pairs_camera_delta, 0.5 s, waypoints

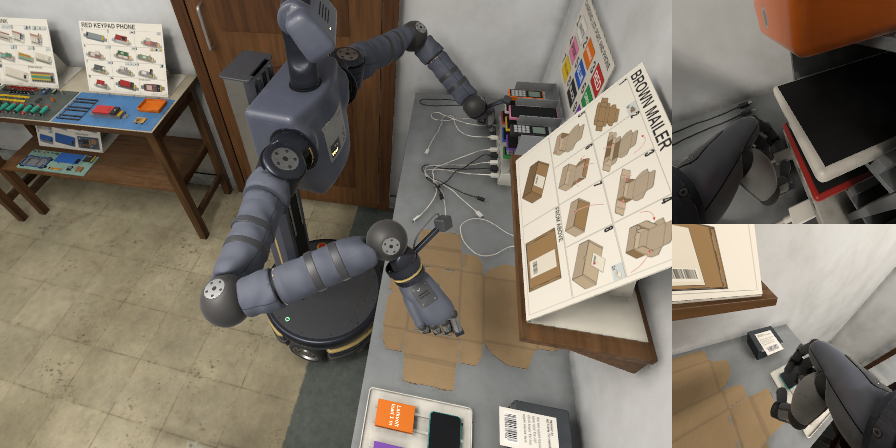R 218 184 811, 37 47 80, 41 69 -60, 13, tips 17 28 106, 17 67 108, 6 43 74, -10 40 66, -22 39 60. L 606 -367 1562, 50 61 61, -24 78 -58, 6, tips 17 -32 106, 18 -62 109, 7 -45 63, -10 -43 56, -22 -42 51. Base. Camera 1804, -6 -63 -77

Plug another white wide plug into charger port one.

R: position x=+0 y=+1 z=+0 grip=+1 thumb thumb_x=+0 thumb_y=-1 thumb_z=+0 index index_x=+0 index_y=+1 index_z=-1 middle middle_x=+0 middle_y=+0 middle_z=-1 ring ring_x=+0 ring_y=+0 ring_z=+0 little little_x=+0 little_y=+0 little_z=+0 | L: position x=-1 y=+1 z=-1 rotation rx=+0.0 ry=+0.0 rz=+0.1 grip=+5 thumb thumb_x=+0 thumb_y=+3 thumb_z=+0 index index_x=-1 index_y=-3 index_z=-1 middle middle_x=+0 middle_y=+0 middle_z=+1 ring ring_x=+0 ring_y=+0 ring_z=+0 little little_x=+1 little_y=+1 little_z=+1 | base forward=+0 left=+0 turn_left=+0.0
